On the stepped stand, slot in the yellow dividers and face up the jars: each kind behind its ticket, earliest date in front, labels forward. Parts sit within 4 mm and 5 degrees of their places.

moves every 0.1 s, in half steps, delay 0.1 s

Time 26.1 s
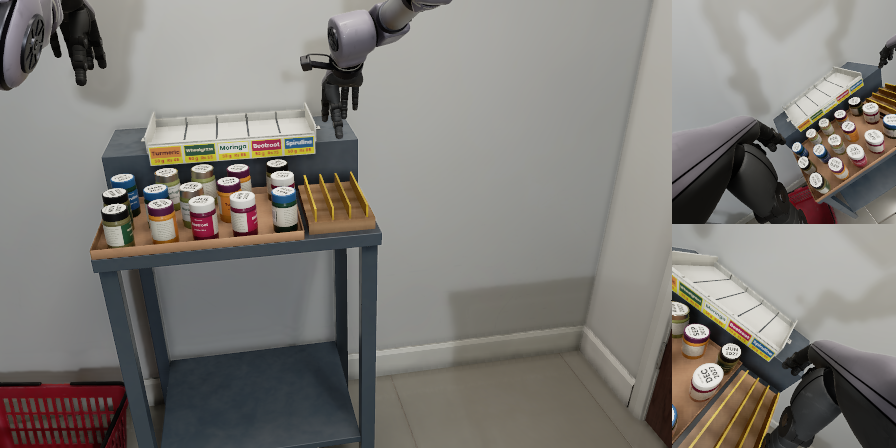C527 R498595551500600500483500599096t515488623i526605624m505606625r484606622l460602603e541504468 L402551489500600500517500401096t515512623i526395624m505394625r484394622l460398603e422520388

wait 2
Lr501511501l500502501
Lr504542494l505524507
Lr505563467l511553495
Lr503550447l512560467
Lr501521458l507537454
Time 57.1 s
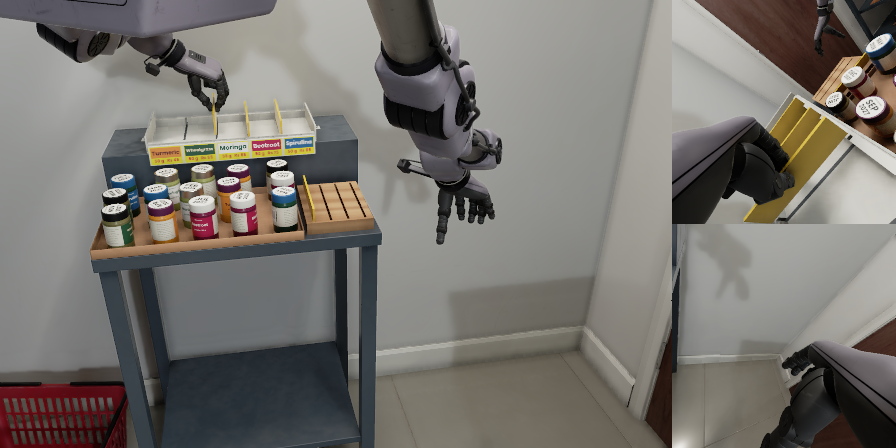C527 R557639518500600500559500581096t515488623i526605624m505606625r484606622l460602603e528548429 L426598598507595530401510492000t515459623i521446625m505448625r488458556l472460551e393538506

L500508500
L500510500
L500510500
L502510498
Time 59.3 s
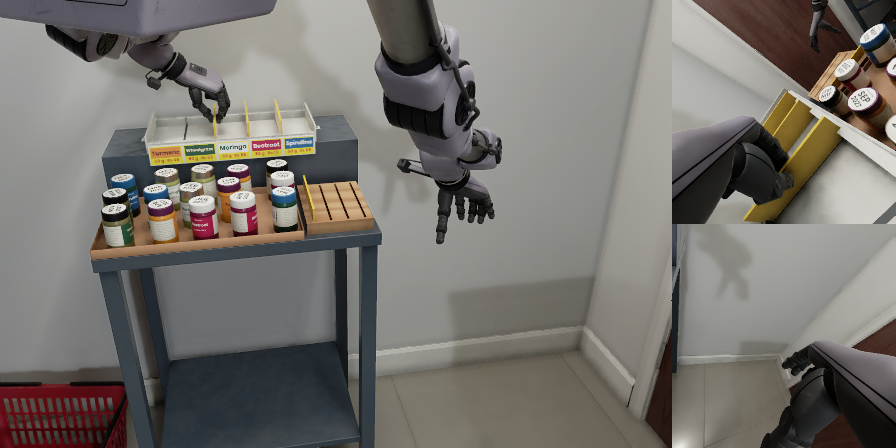C527 R557639518500600500559500581096t515488623i526605624m505606625r484606622l460602603e528548429 L426605598507595530401510493000t514459623i521446625m505447625r488457556l472460550e397538507

L502500500
L500494500t500500499i500499500
L500486500t500502500i500497500m500498500
L500470502t500506500i501493500m500492499r500501503l500501503
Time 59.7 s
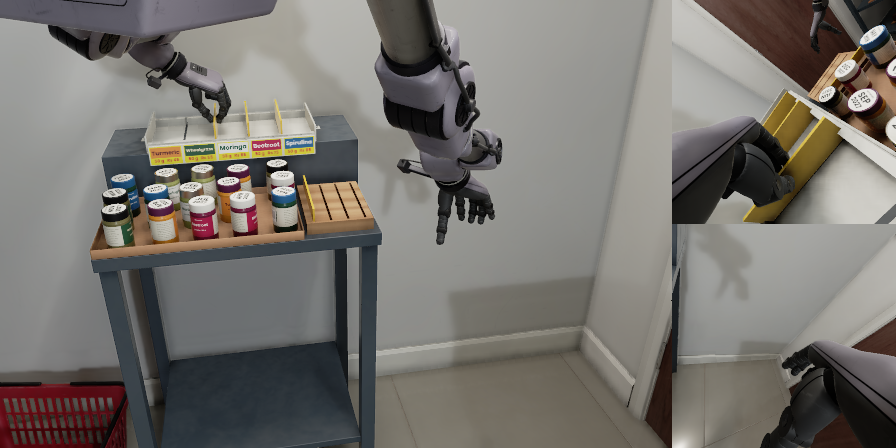C527 R557639518500600500559500581096t515488623i526605624m505606625r484606622l460602603e528548429 L426604598507595530401509492002t514462624i521444625m505445626r488457556l472460550e397537508

L502460500t501508500m500492499r500501505l501502505
L513460487t501505501i500497501m500495500r500501505l501502506
L529468473r500501505l500502505
L546478458r500501505l500501504
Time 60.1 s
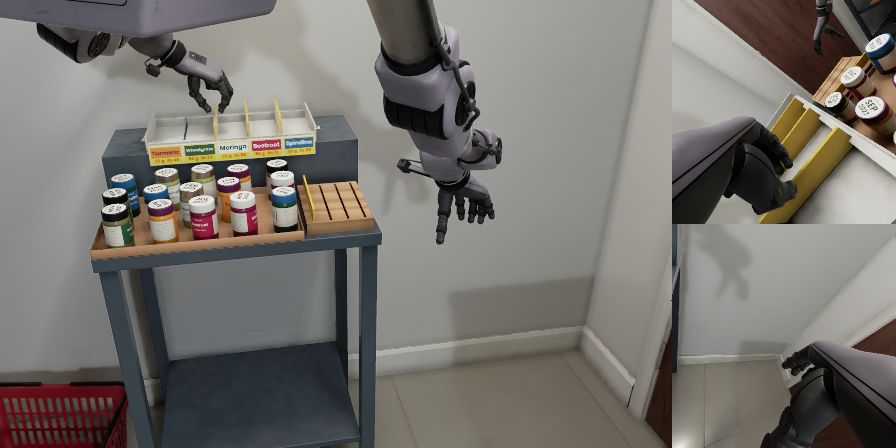C527 R557639518500600500559500581096t515488623i526605624m505606625r484606622l460602603e528548429 L427597598507595530401509492016t515469624i522437625m505437625r488458560l473462555e393538505

L560484450498498500500r500501504
L572492441i500500499
L579502437500498500500
L585512430500498500500
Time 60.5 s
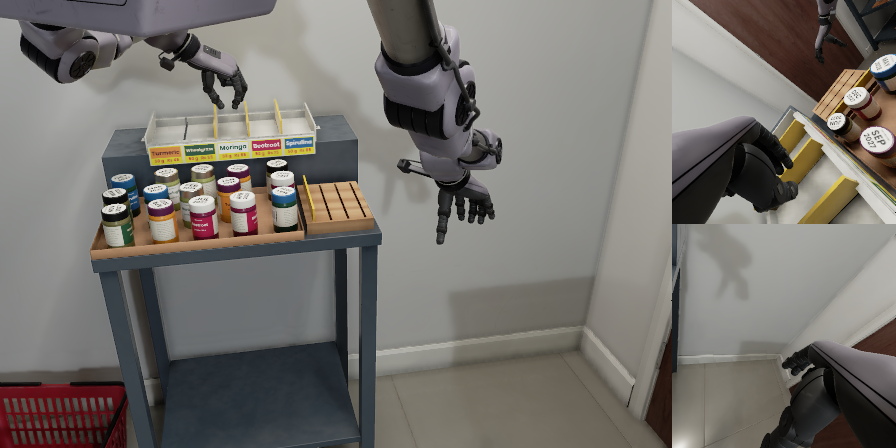C527 R557639518500600500559500581096t515488623i526605624m505606625r484606622l460602603e528548429 L439593588506595529401509491016t515469625i522438626m505437625r489460565l473463559e389545497

L589518428500496500500
L589526430
L589534434498498500500
L587540436498498502500
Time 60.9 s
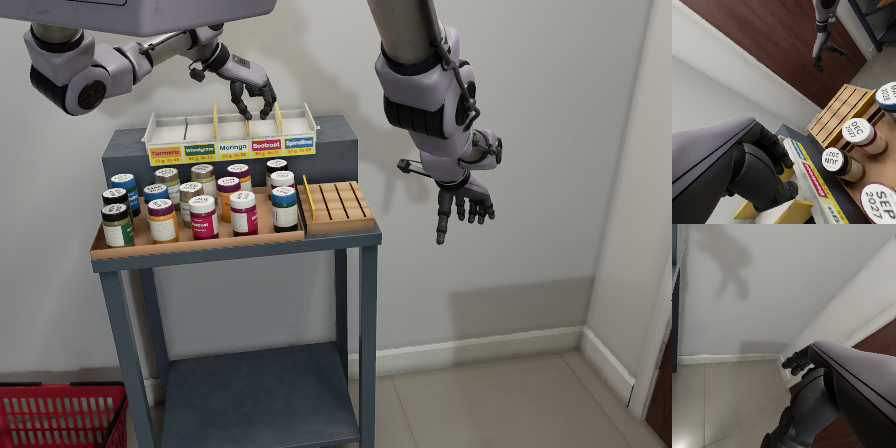C527 R557639518500600500559500581096t515488623i526605624m505606625r484606622l460602603e528548429 L457597574505595530401508489016t515469625i522438625m505437625r489460566l473463559e397556486

L584546439
L578552441500498500500
L570554445
L560556450500498500500
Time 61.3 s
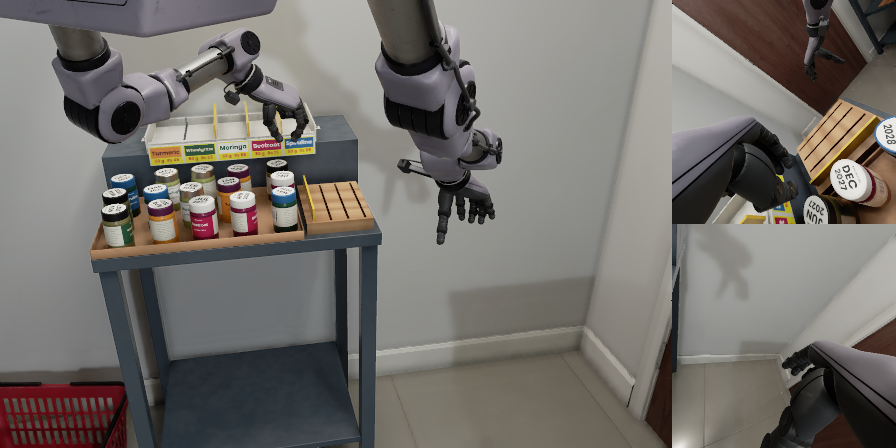C527 R557639518500600500559500581096t515488623i526605624m505606625r484606622l460602603e528548429 L474606561504596529401508488016t515469625i522438625m505437625r489460566l473463559e413563474

L550556454
L534558461
L519556467
L503550476500498500500
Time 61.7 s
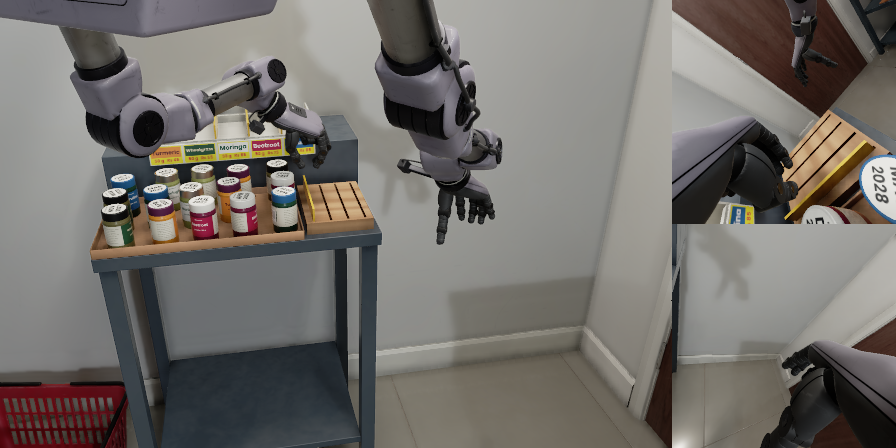C527 R557639518500600500559500581096t515488623i526605624m505606625r484606622l460602603e528548429 L484618551504596529401508487016t515469625i522438625m505437625r489460566l473463559e423566465

L495538484
L494524492
hold
hold
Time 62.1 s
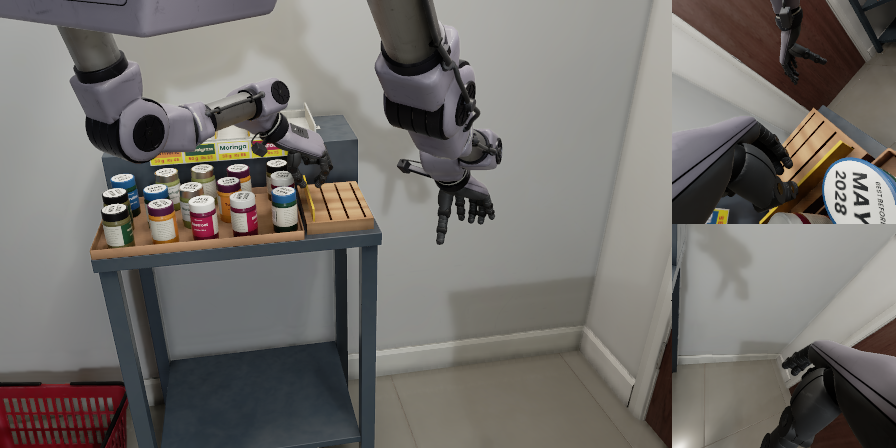C527 R557639518500600500559500581096t515488623i526605624m505606625r484606622l460602603e528548429 L484626548503596529401508486016t515469625i522438625m505437625r489460566l473463559e424566462

hold
L496520500
L494540500t500498500m500502500
L494544500t500494500i500503500m500505500
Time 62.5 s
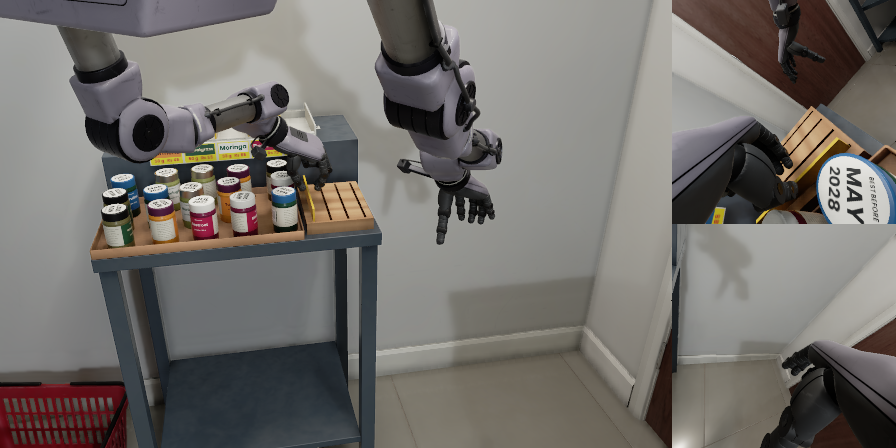C527 R557639518500600500559500581096t515488623i526605624m505606625r484606622l460602603e528548429 L484629548503596529401508486016t515469625i522438625m505438625r489460566l473463559e424566462

L498532500m500505500
L500518500t500495500i500504500m500505500
Lt500495500i500504500m500505500
Lt500495500i500504500m500505500
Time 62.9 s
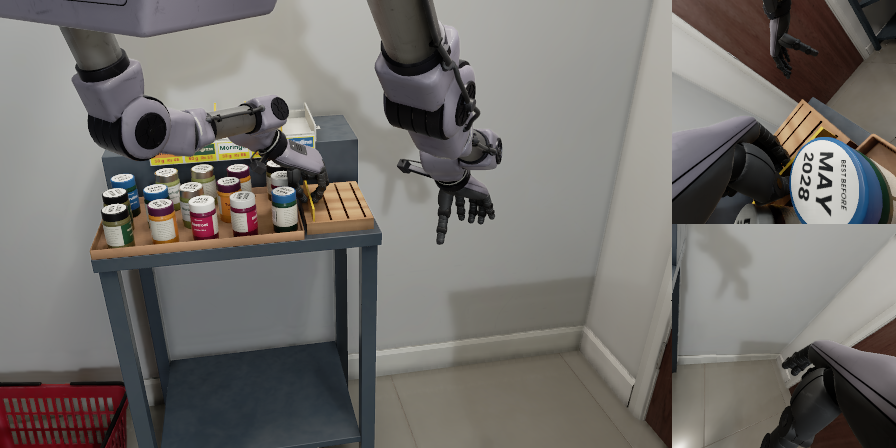C527 R557639518500600500559500581096t515488623i526605624m505606625r484606622l460602603e528548429 L483634548503596529401508486005t515463625i521442625m505444625r489460566l473463559e424566464

Li500504501m500505500
Lt500500499i500504500m500500499
L500498500i500505500
L500486500t502481493i499507496m500509495r500500499l500500499
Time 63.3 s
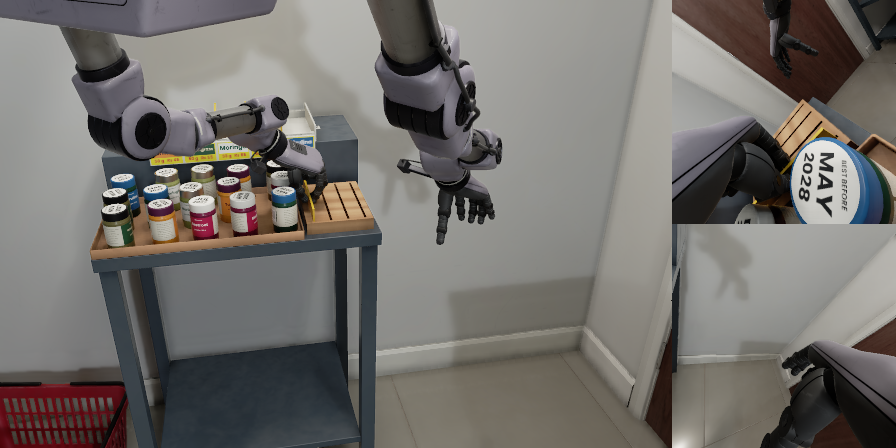C527 R557639518500600500559500581096t515488623i526605624m505606625r484606622l460602603e528548429 L484634548503596529401508486002t515462625i521446626m505445626r489460566l473463559e424566464

L500472500t505465484i499514493m500517492r500500497l500500498
L500452500t507456475i498520489m500521488l500500497
L498438500t507459476m500522487r500500497
L492422500m500523486r500500497l500500498
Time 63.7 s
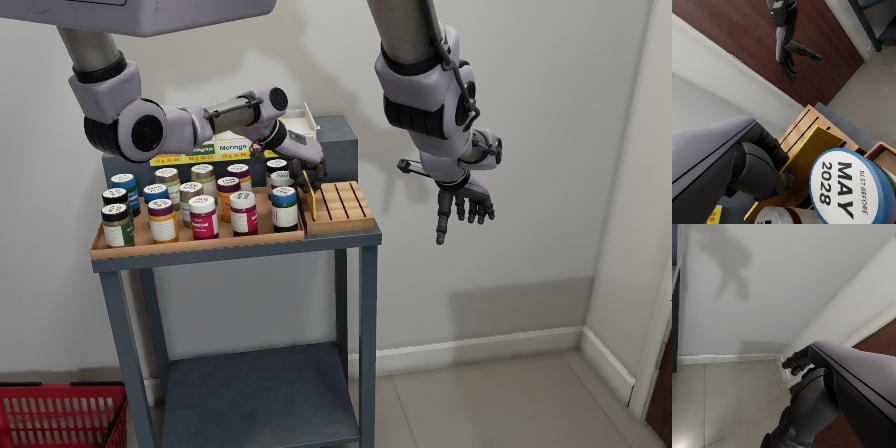C527 R557639518500600500559500581096t515488623i526605624m505606625r484606622l460602603e528548429 L484627547503596529401508486000t514458624i521446625m505446626r489460563l473463557e423566462

L482412499l500500498
L468406501500502500500r500500497l500500498
L456406506
L443408516r500499497l500499498
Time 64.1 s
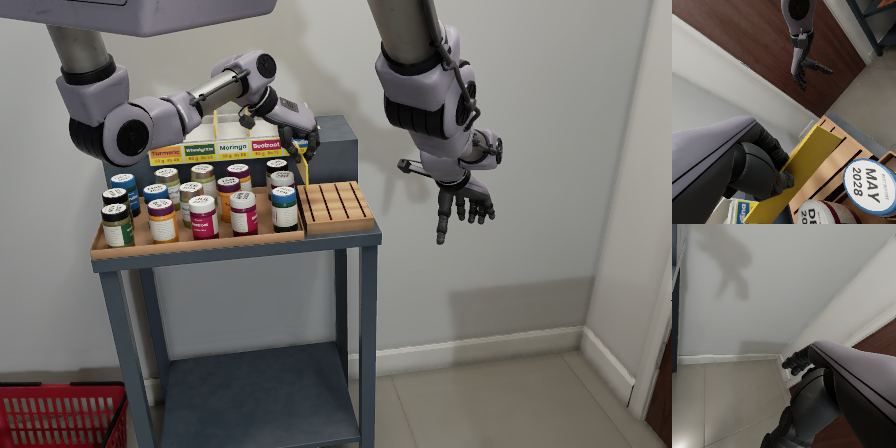C527 R557639518500600500559500581096t515488623i526605624m505606625r484606622l460602603e528548429 L479609547504596529401508487000t514459624i521446625m505446626r489459559l473463554e418567461

L431416525
L419426535498500500500
L414438546r500499499l500499499
L410454556
